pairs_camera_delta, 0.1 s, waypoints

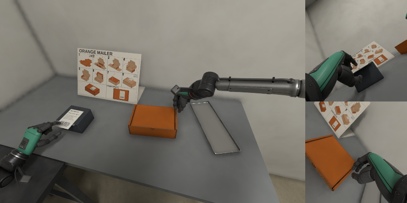R 120 34 622, -9 78 62, -25 -62 74, 6, tips 15 36 124, 24 58 125, 6 57 125, -10 40 66, -21 39 60. L -429 123 603, 36 -22 91, -18 94 30, 21, tips 15 -21 124, 15 -73 126, 6 -43 74, -10 -40 66, -21 -40 60. Base. Head -2 40. Camera 1422, 0 -75 -67

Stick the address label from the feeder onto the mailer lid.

R: position x=+35 y=-15 z=+5 rotation rx=-0.4 ry=-5.6 rz=-2.5 grip=+1 thumb thumb_x=+0 thumb_y=+0 thumb_z=+0 index index_x=+0 index_y=-1 index_z=+0 middle middle_x=+0 middle_y=+0 middle_z=+0 little little_x=+0 little_y=+0 little_z=+0 | L: position x=+7 y=-9 z=+15 rotation rx=-0.1 ry=-0.1 rz=+0.0 grip=-1 thumb thumb_x=+0 thumb_y=+0 thumb_z=+0 index index_x=+0 index_y=+0 index_z=-1 middle middle_x=+0 middle_y=+0 middle_z=+0 ring ring_x=+0 ring_y=+0 ring_z=+0 little little_x=-1 little_y=+0 little_z=-1 | base forward=+0 left=+0 turn_left=+0.0 | head pan=-0.7 tilt=+0.3
